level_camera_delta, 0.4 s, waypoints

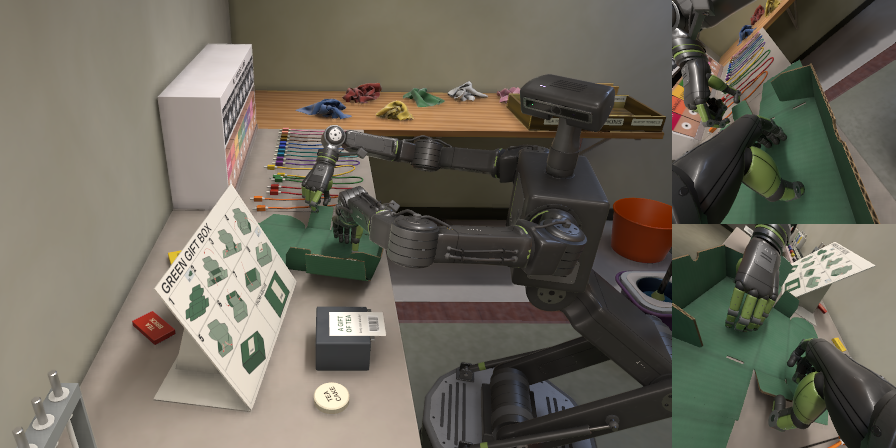R -33 755 1439, -4 100 -8, -39 -9 -92, 29, tips 16 17 107, 16 78 107, 6 44 74, -10 40 66, -21 39 60. L 59 787 1286, -1 100 1, 7 1 -100, 69, tips 16 -4 124, 21 -87 125, 4 -89 125, -13 -89 121, -27 -91 108. Base. Camera 804, 1 49 87, 100 -2 0

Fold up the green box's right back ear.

R486487446490500504497t499503499i500500500m500500500r500500499l500500499 L501511497498500499501t499498500i500499501m500499500r500500500l500500500 B500500500
